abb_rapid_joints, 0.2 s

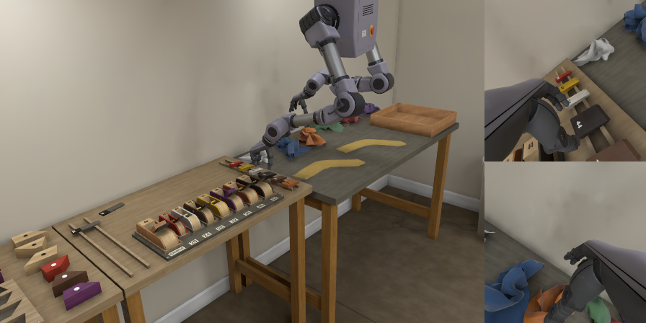R joints -29 -4 127 158 57 -161, 330 -196 1022, 7 -13 -99, 94 -32 11, 96, tips 15 -12 123, 26 105 124, 5 106 125, -16 106 122, -40 102 103. L joints -37 15 112 19 -38 -12, 254 312 929, 0 1 -100, -97 23 0, 57, tips 15 -11 124, 24 -82 125, 5 -83 125, -11 -40 66, -27 -38 59. Torso joints 787. Base. Camera -700 1820 1698, 53 -75 -39, -83 -55 -6
T_ROB_R: MoveAbsJ [-29.4,-4.0,126.7,157.8,57.4,-160.6], vmax, fine, tool0;
T_ROB_R: g_MoveTo 96.0;
T_ROB_R: Set_thumb [15.0,-12.1,123.1];
T_ROB_R: Set_index [25.9,105.4,124.4];
T_ROB_R: Set_middle [5.0,106.3,125.3];
T_ROB_R: Set_ring [-16.1,106.2,121.7];
T_ROB_R: Set_little [-39.7,102.0,103.2];
T_ROB_L: MoveAbsJ [-37.1,14.5,111.7,19.0,-37.5,-11.8], vmax, fine, tool0;
T_ROB_L: g_MoveTo 56.6;
T_ROB_L: Set_thumb [15.1,-10.8,123.9];
T_ROB_L: Set_index [23.7,-82.2,125.4];
T_ROB_L: Set_middle [5.0,-82.5,124.9];
T_ROB_L: Set_ring [-11.3,-40.1,65.8];
T_ROB_L: Set_little [-27.1,-37.8,59.4];
Set_torso [786.7];
Set_base [0.0,0.0,0.0];

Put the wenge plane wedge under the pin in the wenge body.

T_ROB_R: MoveAbsJ [-29.4,-3.9,126.7,157.8,57.4,-160.6], vmax, fine, tool0;
T_ROB_R: Set_thumb [15.0,-12.0,123.1];
T_ROB_L: MoveAbsJ [-36.2,13.9,109.7,19.6,-36.5,-13.1], vmax, fine, tool0;
T_ROB_L: g_MoveTo 56.7;
T_ROB_L: Set_thumb [15.2,-10.8,124.0];
T_ROB_L: Set_index [23.9,-82.0,125.4];
T_ROB_L: Set_middle [5.0,-83.2,124.9];
T_ROB_L: Set_ring [-11.4,-40.1,65.9];
T_ROB_L: Set_little [-27.1,-37.8,59.5];
